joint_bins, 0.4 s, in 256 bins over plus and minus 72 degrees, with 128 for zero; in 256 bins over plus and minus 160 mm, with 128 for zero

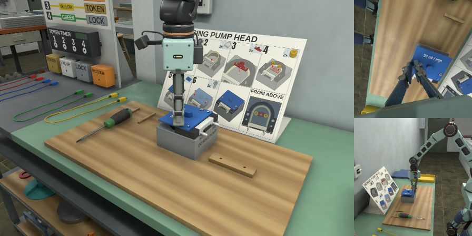R joints 7 33 -1 105 0 42 48, 511 -67 920, 0 0 -100, 83 56 0, 9. Torso joints 377. Base. Camera 65 -375 1191, 73 51 -45, 57 -82 0

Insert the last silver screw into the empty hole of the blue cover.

110 130 106 126 146 130 202 0 128 128 128 128
